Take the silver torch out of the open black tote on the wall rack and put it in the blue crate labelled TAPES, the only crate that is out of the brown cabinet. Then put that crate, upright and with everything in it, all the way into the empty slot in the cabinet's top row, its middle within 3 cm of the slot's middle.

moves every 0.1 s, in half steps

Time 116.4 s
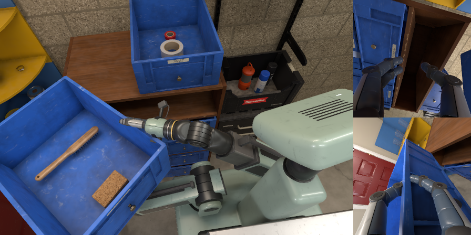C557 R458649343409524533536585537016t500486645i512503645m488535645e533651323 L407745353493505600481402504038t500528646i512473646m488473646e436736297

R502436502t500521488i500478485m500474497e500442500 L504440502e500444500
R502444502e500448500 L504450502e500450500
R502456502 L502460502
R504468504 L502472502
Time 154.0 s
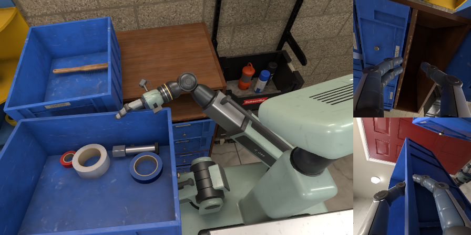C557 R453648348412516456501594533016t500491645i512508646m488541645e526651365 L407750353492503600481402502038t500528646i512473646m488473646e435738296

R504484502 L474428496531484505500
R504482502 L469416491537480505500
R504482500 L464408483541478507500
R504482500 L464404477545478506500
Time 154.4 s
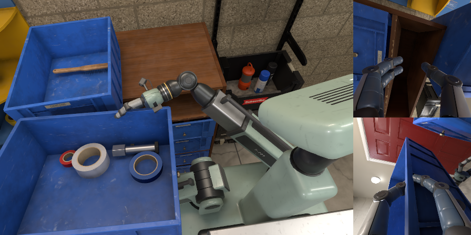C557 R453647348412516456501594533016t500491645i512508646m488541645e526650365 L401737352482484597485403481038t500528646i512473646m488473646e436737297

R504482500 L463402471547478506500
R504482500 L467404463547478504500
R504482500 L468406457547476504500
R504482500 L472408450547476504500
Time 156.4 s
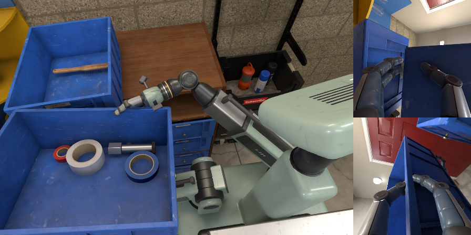C557 R453644348410513458498594533016t500491645i512507646m488540646e527648364 L384686328458424550508442419036t500526645i512473646m488473646e434726301

L499486508
hold
Lt500503501
hold
Lt500503501
hold
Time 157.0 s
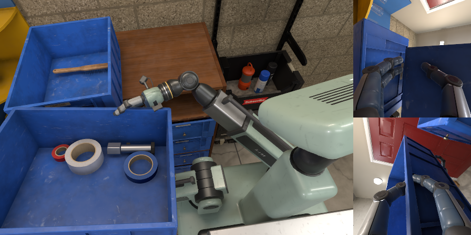C557 R453644348410512458498594533015t500491645i512507646m488540646e527649364 L383685329458424550509442419038t500528645i512473646m488473646e433726301

R504500498 L504498504
R504508498 L504506504t500503501
R504520498 L504518504
R504522498 L502520504
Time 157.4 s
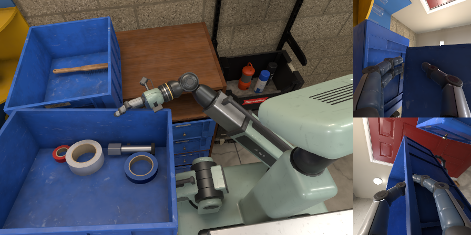C557 R453646348410512458498595533015t500491645i512507646m488540646e527650364 L383687329458424550508442419038t500528645i512473646m488473646e433727301

hold
hold
Lt500502501
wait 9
Rt500521487i500482491m500470494
hold
hold
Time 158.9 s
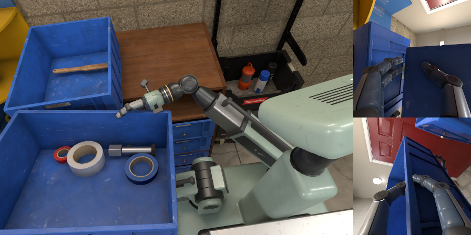C557 R453648348410512458498594533015t500491645i512507646m488540646e528652364 L383689329458424550508442419038t500528646i512473646m488473646e433729301

R500484502484500505500 L502494502500500500500
R496476500488498503500 L500492502
R492464499492496501500 L498488504
R488456495494494497500 L498484504
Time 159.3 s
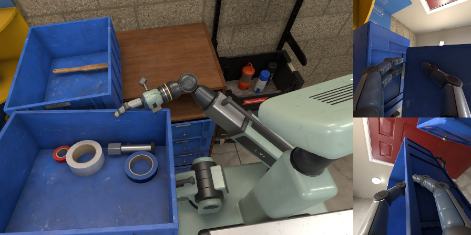C557 R452645348410513459497593536016t500491645i512508646m488541645e527651364 L383688329458424549508443419039t500529646i512473646m488473646e433728302

R483452493496492496500 L496482504t500501500
R481448492497492494500 L496482502
R481450492500492496500 L496482502
R481452492498492496500 L496482502
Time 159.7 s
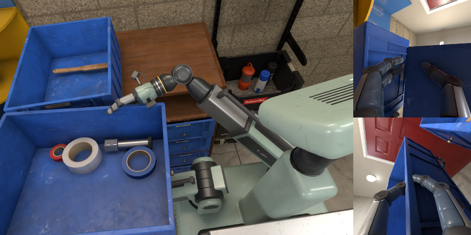C557 R448638347412520458500590543016t500491645i512508646m488541645e522641364 L381686329458424549508443419038t500528646i512473646m488473646e432727302

R485458491496494496500 L496482502
R487464493494494499500 L498484502
R494474495 Lt500501500
hold
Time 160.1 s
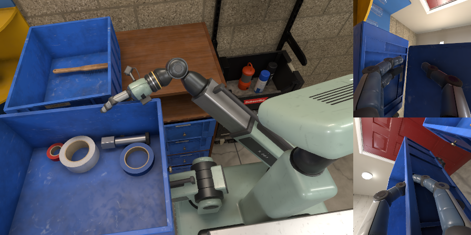C557 R446634346413524457501588548016t500491645i512508646m488541645e518634364 L381685329458424549508443419038t500528645i512473646m488473646e431725302

L502494504
R504490502484498501500
R504492502484498499500
hold
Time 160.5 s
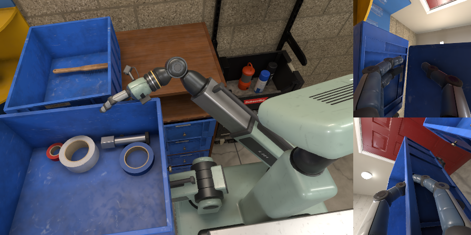C557 R446634346413525457501588548016t500491645i512508646m488540645e518633364 L381685329458424549508443419038t500528645i512473646m488473646e431725302

R504492502484498499500
Lt500502501
hold
hold
L502494502
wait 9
Lt500503500
hold
hold
hold
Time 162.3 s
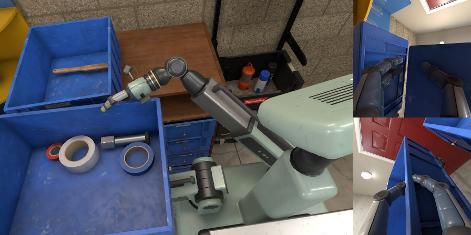C557 R445634346413525457501588548016t500491645i512508646m488540645e517633364 L381685329458424549508443419038t500528645i512473646m488473646e431725302

Lt500502501
Ri500483492m500469494
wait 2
R504492502482498504500 L502512500500500500500
L504528502
L507544509494502501500t500502501
R504490504484500503500 L512552521484504499500t500500501
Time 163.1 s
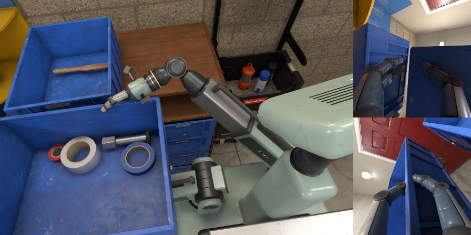C557 R446634345414525456501588548016t500492645i512508646m488541645e517633364 L381688329458424550508442419040t500530646i512473646m488473646e431728302

L519562533472506500500t500498499
L524570540464508499500t500498499
L530580544458512498500
L532588545454514498500
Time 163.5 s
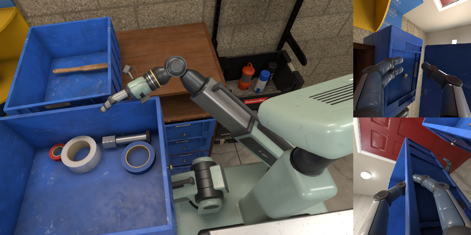C557 R445634346414526456502588548016t500491645i512508646m488541645e517633364 L383699335460434563505430429038t500528646i512473646m488473646e432732300

L536594543453516496500
L539598539453516496500
L543602534453518494500
L547604530453520494500
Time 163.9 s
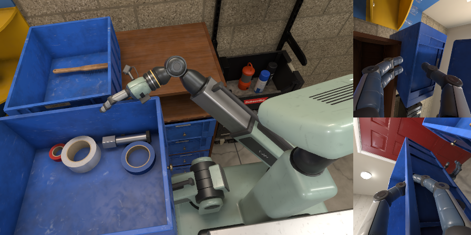C557 R445634346414526456502588548016t500491645i512508646m488541645e517633364 L389715342464453580498414448038t500528645i512473646m488473646e435736297

L550608524453520494500
L554608519455520492500
L555608513455522492500
L557606509457522492500
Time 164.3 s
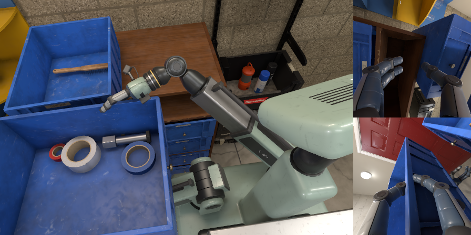C557 R445634346414526456502588548016t500491645i512508646m488541645e517633364 L397733346472475593489405471038t500528645i512473646m488473646e437739294

Rt500520488 L556600503461522491500
L556592499465520491500
L550578496469518491500
L544564494473516492500
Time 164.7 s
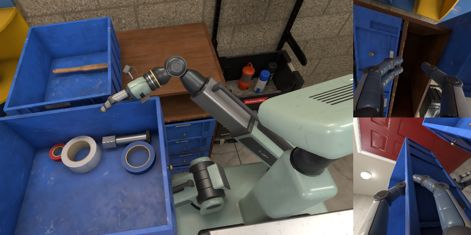C557 R445634346414526456502588548016t500491645i512508646m488541645e517633364 L405749346481495598482402491038t500528645i512473646m488473646e439742291

L530540495
L518520498490506497500
hold
hold
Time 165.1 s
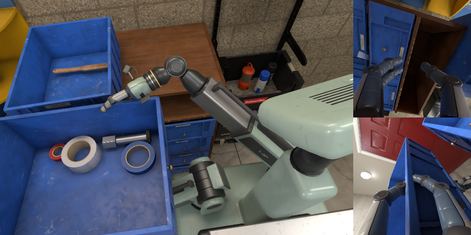C557 R445634346414526456502588548016t500491645i512508646m488541645e517633364 L409755345486503599480402500038t500528645i512473646m488473646e440743291

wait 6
R506490499 L504496502
hold
hold
R504490502 L502496502
hold
hold
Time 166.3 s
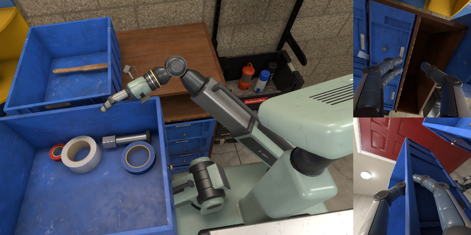C557 R446634346414526456502588548016t500491645i512508646m488541645e517632364 L409755345486503599480402500038t500528645i512473646m488473646e440743291

hold
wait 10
R504492502482498504500 L492480503506496503500
L480460506514492505500
L468438507523488508500
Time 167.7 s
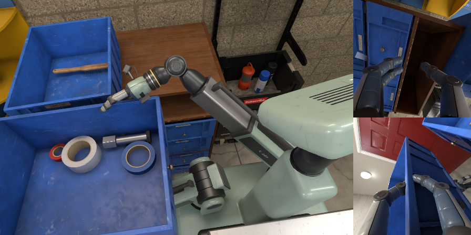C557 R445634346414526456502588548016t500491645i512508646m488541645e517632364 L408753346484500599481402497038t500528645i512473646m488473646e440742291

R506492501 L460422505529484508500
L454408502535482509500
L452398498539480511500
L451392492541478511500
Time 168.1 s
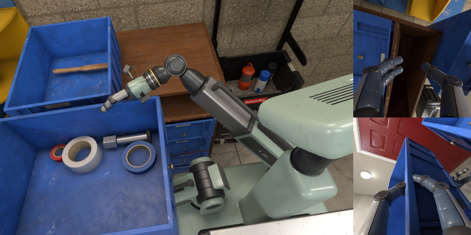C557 R446634346414527456503588548016t500491645i512508646m488541645e517632365 L401742346478486596485403482038t500528645i512473646m488473646e438740293

L453390488543478510500
L456390482545478508500
L460392477547480508500
L461394471547480506500
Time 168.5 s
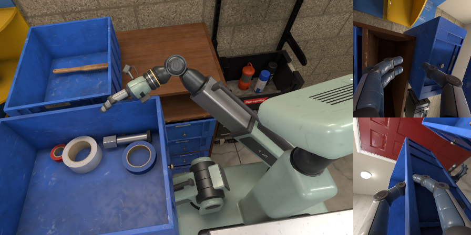C557 R446634346414527456503588548016t500491645i512508646m488541645e517632365 L392722343467460586495410456038t500528645i512473646m488473646e436737295

L465396467547480506500
L467400461547482506500
L470404456547482506500
L474410452547484504500
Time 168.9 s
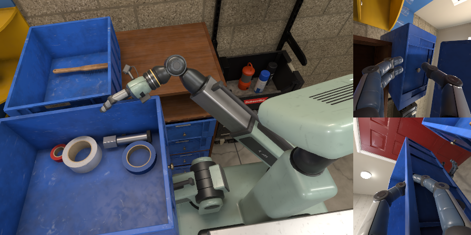C557 R446634346414527456503588548016t500491645i512508646m488541645e517632365 L386706337462440570503424436038t500528645i512473646m488473646e434735298

L478416454544486502500
L483422461536490503500
L486428473528492502500
L489434487
